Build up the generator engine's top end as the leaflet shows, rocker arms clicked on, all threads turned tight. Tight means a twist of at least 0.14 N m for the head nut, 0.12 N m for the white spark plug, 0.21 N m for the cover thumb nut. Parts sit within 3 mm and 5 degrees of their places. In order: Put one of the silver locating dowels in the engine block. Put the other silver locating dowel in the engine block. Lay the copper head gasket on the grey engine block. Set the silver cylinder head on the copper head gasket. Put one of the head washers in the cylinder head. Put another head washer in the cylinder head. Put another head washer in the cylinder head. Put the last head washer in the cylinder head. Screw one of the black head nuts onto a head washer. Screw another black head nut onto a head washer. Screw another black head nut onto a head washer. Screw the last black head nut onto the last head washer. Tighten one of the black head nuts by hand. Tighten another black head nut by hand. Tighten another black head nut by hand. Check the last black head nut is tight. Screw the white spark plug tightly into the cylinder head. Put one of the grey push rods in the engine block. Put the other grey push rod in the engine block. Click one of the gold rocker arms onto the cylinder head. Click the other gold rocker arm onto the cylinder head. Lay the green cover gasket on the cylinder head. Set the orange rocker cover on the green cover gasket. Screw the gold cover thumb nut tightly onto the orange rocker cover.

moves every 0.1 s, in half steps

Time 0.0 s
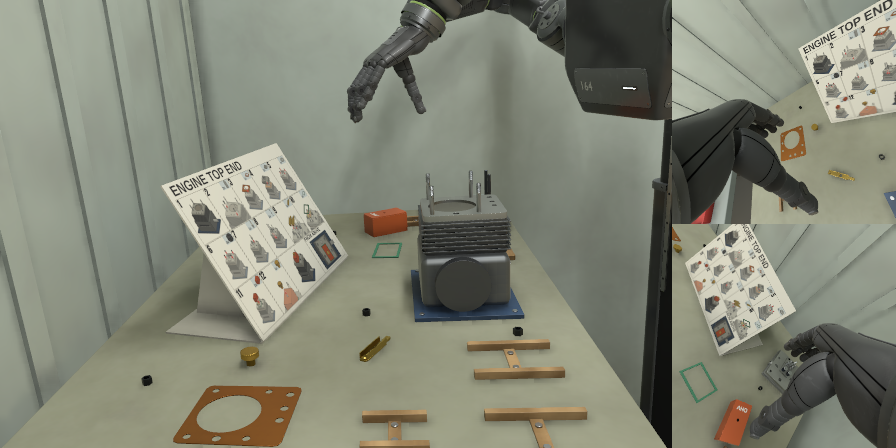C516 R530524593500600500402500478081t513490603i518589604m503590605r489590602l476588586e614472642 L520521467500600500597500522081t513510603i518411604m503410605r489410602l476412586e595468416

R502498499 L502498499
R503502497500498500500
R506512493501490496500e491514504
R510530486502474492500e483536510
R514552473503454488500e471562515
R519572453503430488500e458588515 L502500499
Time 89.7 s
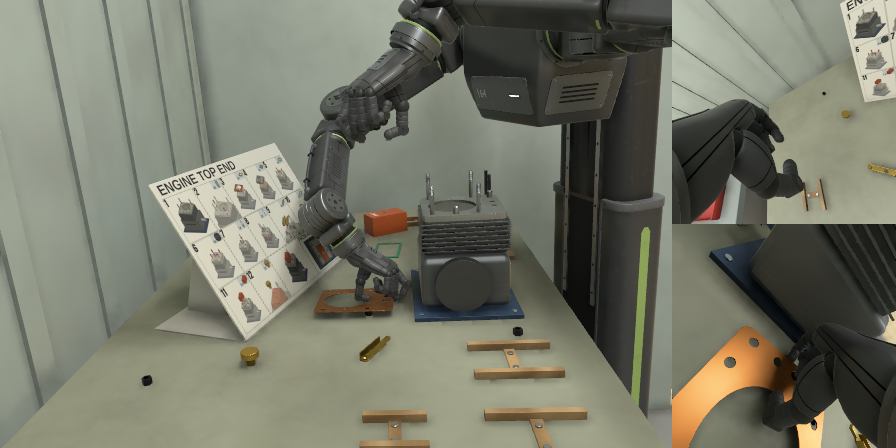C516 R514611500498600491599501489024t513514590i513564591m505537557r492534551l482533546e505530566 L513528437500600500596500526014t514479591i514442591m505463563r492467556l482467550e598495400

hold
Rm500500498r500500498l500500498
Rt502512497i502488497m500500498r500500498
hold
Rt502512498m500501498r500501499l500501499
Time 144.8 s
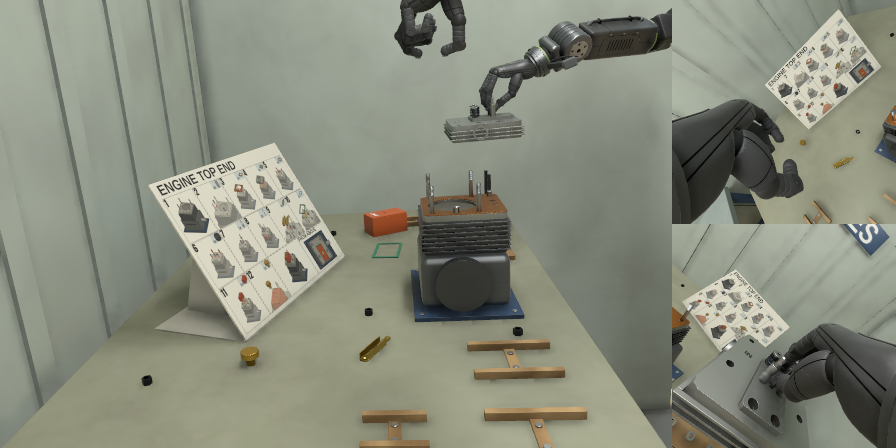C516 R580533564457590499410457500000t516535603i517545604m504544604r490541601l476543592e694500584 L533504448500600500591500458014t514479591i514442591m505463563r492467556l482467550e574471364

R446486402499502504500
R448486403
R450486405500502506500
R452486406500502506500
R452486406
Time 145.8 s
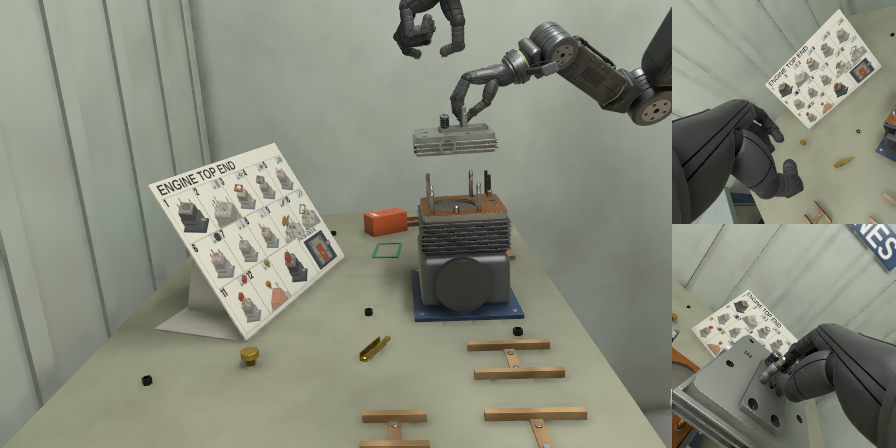C516 R558533527455589499411455503000t516535603i517545604m504544604r490541601l476543592e661533562 L533504447500600500591500458014t514479591i514442591m505463563r492467556l482467550e574471364

R463500425
R474510443
R487518465501500504500
R497518482
hold
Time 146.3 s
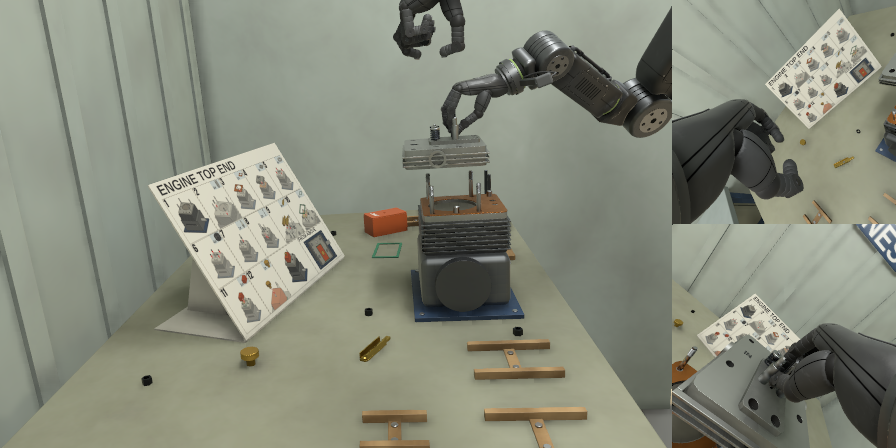C516 R553537517455589500411455504000t516535603i517545604m504544604r490541601l476543592e653538553 L533504447500600500591500458014t514479591i514442591m505463563r492467556l482467550e574471364

R504500499499500504500
Rt500541468i498475484r501495497
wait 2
R506490500
hold
R508490500
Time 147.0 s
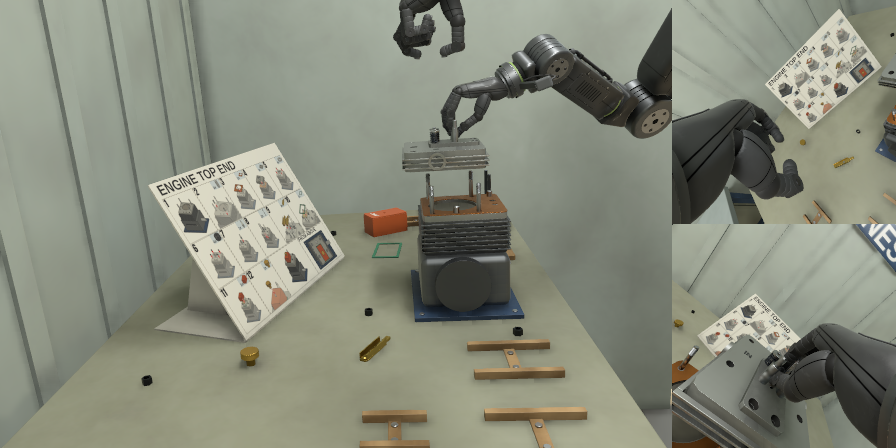C516 R553537517454589499411454504000t515535603i517545604m504544605r490542601l476543592e654538552 L533504447500600500591500458014t514479591i514442591m505463563r492467556l482467550e574471364

R510490503
hold
hold
hold
R510490486
R514490473
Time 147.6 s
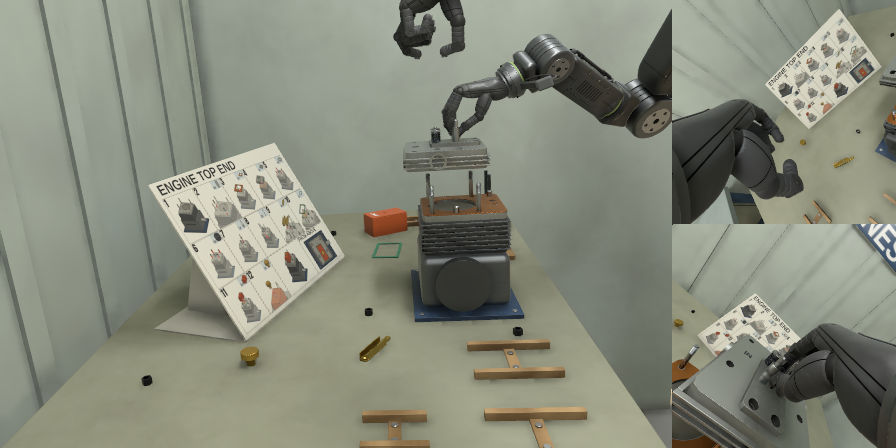C516 R553537517454589499411454504000t515535603i517545604m504544604r490542601l476543592e654538552 L533504447500600500591500458014t514479591i514442591m505463563r492467556l482467550e574471364

R520492458501498502500
R523492448
R523494446m501481486
R523496446499498502500
R521500456
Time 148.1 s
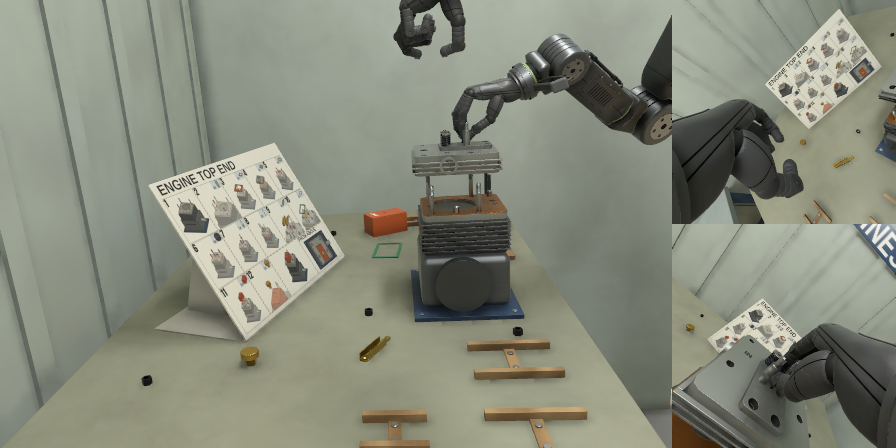C516 R556538508454589499411454503000t515535603i517545604m504544605r490542601l476543592e654541546 L533504447500600500591500458014t514479591i514442591m505463563r492467556l482467550e574471364

R515502467499498502500
R511500482
hold
hold
hold
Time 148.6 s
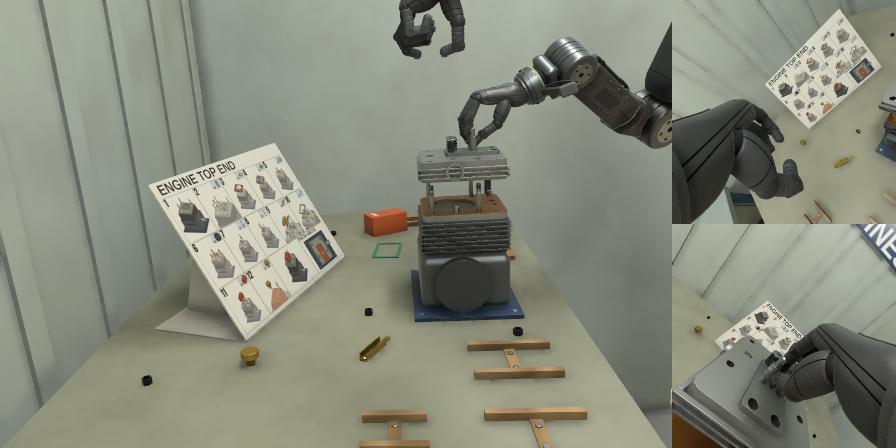C516 R558540504455589499411455503000t515535603i517545604m504544604r490542601l476543592e655542544 L533504447500600500591500458014t514479591i514442591m505463563r492467556l482467550e574471364

hold
R506492500
R506496500
R506502500
R506504500
R506506502
R506504502
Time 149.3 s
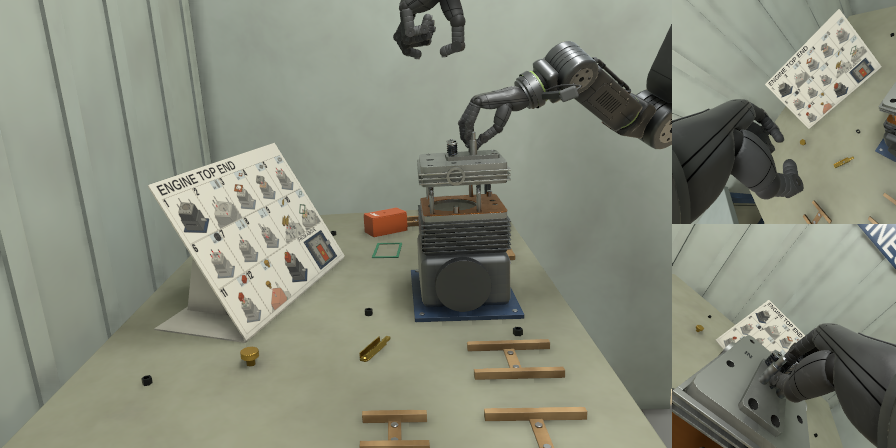C516 R558542504455589499411455503000t515535603i517545604m504544605r490542601l476543592e656543544 L533504447500600500591500458014t514479591i514442591m505463563r492467556l482467550e574471364

R506506502
R506506502
R506506502
R506506500
R506506500
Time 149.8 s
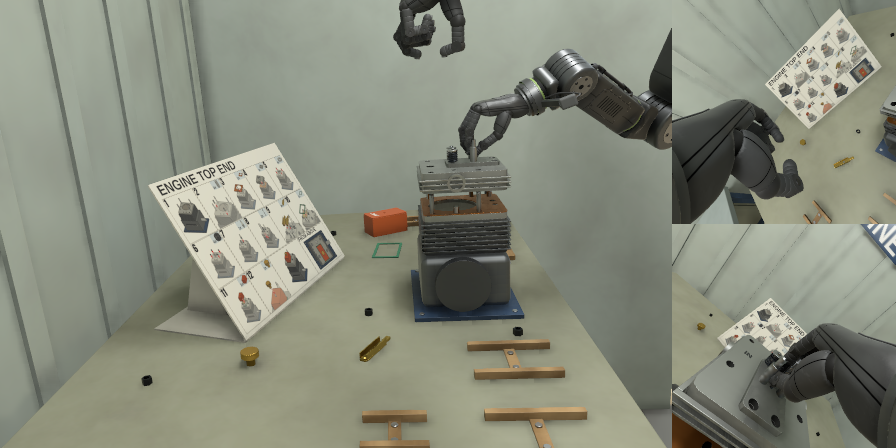C516 R558545504454589499411455503000t515535603i517545604m504544605r490542601l476543592e658543543 L533504447500600500591500458014t514479591i514442591m505463563r492467556l482467550e574471364

R506506500
R504504501
R504504501
R506504502m501481485r501495498
R506506502
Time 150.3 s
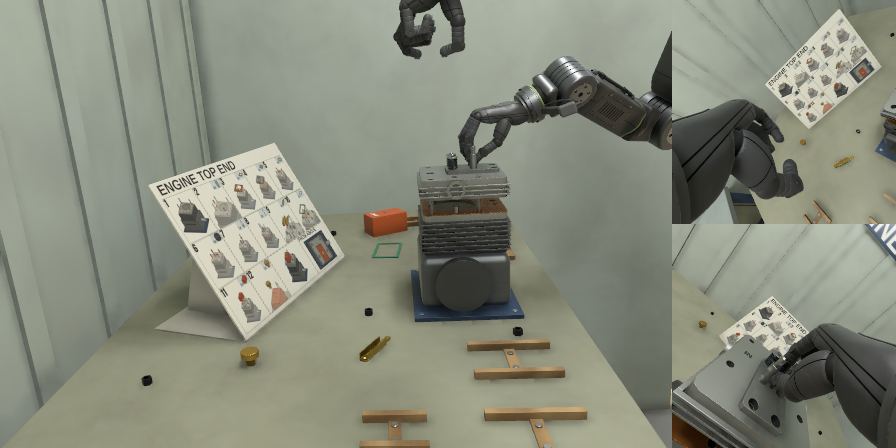C516 R558548504455589499411455503000t515535603i517545604m504544604r490542601l476543592e659543543 L533504447500600500591500458014t514479591i514442591m505463563r492467556l482467550e574471364

R506506500
R506506500e501498504
R506506500
R506504502
R504504501
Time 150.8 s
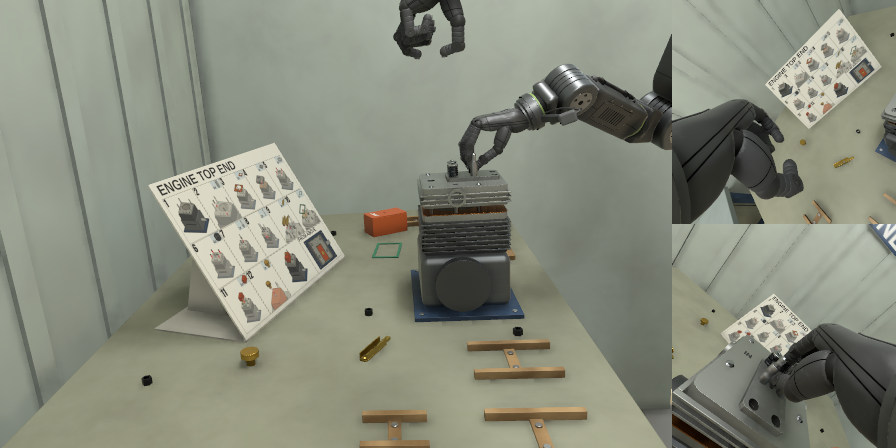C516 R558551504455589499411455503000t515535603i517545604m504544604r490542601l476543592e660544543 L533504447500600500591500458014t514479591i514442591m505463563r492467556l482467550e574471364

R504504499
R506506500
R504508499
R504504499
hold
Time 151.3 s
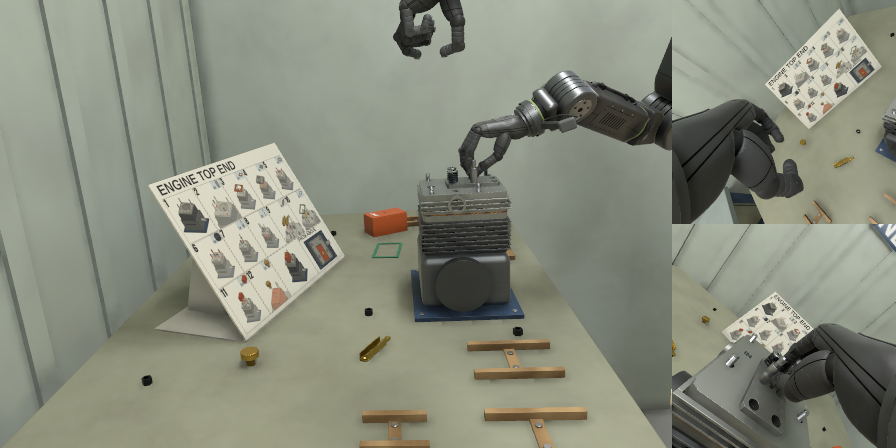C516 R558554504455589499411455503000t515535603i517545604m504544604r490542601l476543592e661544543 L533504447500600500591500458014t514479591i514442591m505463563r492467556l482467550e574471364

hold
hold
hold
R504492501t508541464m500488492
hold
hold
